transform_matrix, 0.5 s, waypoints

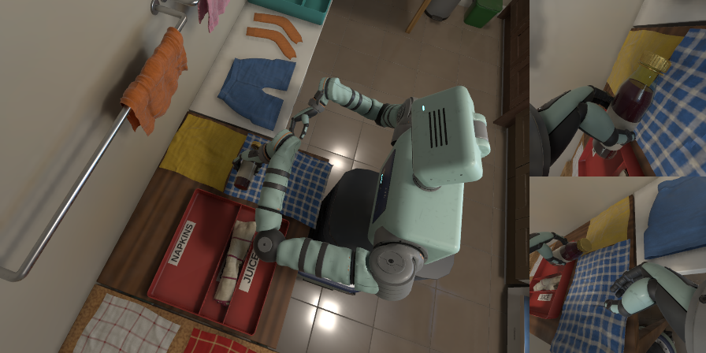R 386 -185 85, -20 94 -28, 82 0 -58, 15, tips 13 26 104, 18 53 105, 3 53 105. L 514 10 97, 0 31 -95, -100 1 0, 43, tips 13 -13 105, 18 -68 105, 3 -69 105. Base. Camera 408 391 1024, 4 -38 -92, -95 -31 8
right matrix: 0.541 0.818 -0.197 0.386 0.346 -0.002 0.938 -0.185 0.767 -0.576 -0.284 0.085; gripper: 0.015; thumb: 0.013 0.026 0.104; index: 0.018 0.053 0.105; middle: 0.003 0.053 0.105
left matrix: -0.006 -1.000 0.000 0.514 -0.950 0.005 0.311 0.010 -0.311 0.002 -0.950 0.097; gripper: 0.043; thumb: 0.013 -0.013 0.105; index: 0.018 -0.068 0.105; middle: 0.003 -0.069 0.105
base: 0.000 0.000 0.000

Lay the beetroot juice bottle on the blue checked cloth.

right matrix: 0.542 0.817 -0.197 0.387 0.346 -0.003 0.938 -0.185 0.766 -0.576 -0.285 0.085
left matrix: -0.006 -1.000 -0.002 0.515 -0.951 0.006 0.309 0.010 -0.309 0.004 -0.951 0.097; gripper: 0.029; thumb: 0.015 -0.053 0.090; index: 0.017 -0.042 0.099; middle: 0.004 -0.053 0.101
base: -0.047 -0.010 -0.001
